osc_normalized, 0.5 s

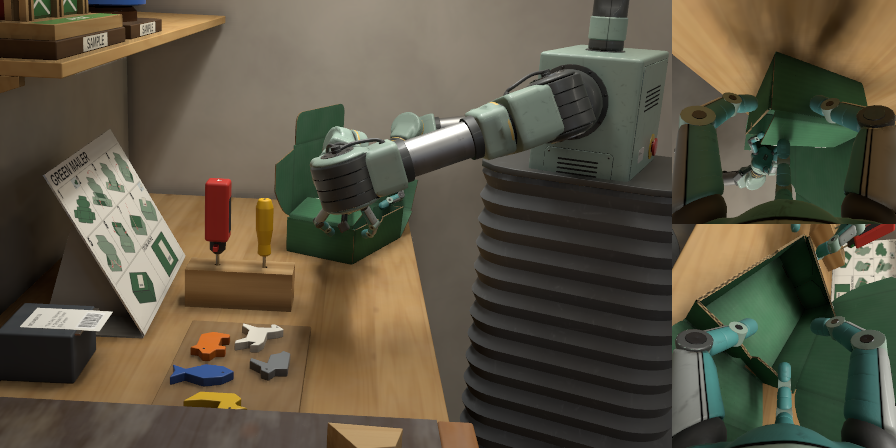R 546 -139 955, 4 85 -53, 86 24 45, 68, tips 0 -42 144, 36 21 145, -37 22 144. L 486 66 943, 23 -58 -78, 63 70 -34, 67, tips 0 41 143, 36 -21 143, -36 -22 143. Base. Camera -313 1636 1438, 45 -85 -27, -88 -48 5

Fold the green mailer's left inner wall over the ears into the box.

[0.000, -0.005, -0.001, 0.000, 0.000, 0.000, -0.12, 0.000, 0.000, 0.000, 0.000, 0.000, 0.000, 0.005, -0.006, 0.000, 0.021, -0.043, -0.175, 0.547, -0.017, 0.173, 0.29, 0.000, -0.038, -0.005, -0.048, 0.028, -0.013, 0.062, 0.048, -0.016, 0.000, 0.000, 0.000]
